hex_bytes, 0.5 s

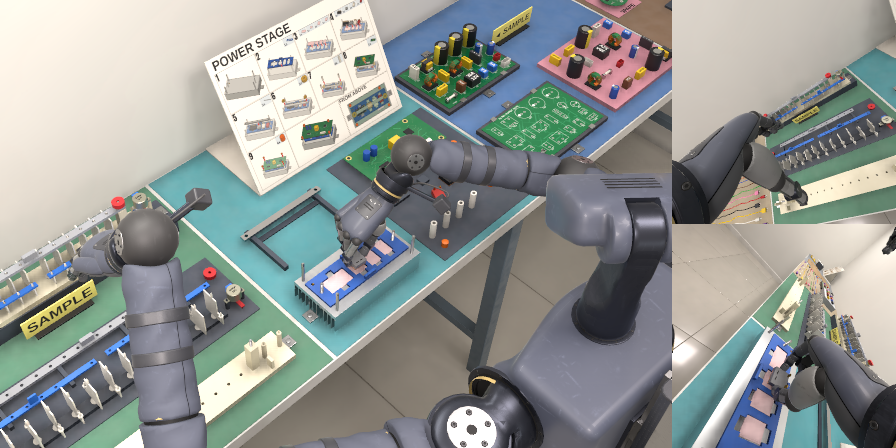R 50 1259 1024, -14 99 2, -72 -9 -69, 13, tips 15 28 124, 15 67 125, 7 45 62, -10 43 56, -22 42 51. L -287 980 741, 0 100 0, 77 0 -64, 96, tips 15 12 123, 21 -106 124, 4 -106 125, -13 -107 122, -28 -104 102. Base. Camera 1333, 1 75 66, 100 -1 0

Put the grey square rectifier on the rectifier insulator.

81B80485878B88F7E1FFF800800800800800800800800800800800800800800800800800800800800800000800800800800800800800800800800800800800800800800800800
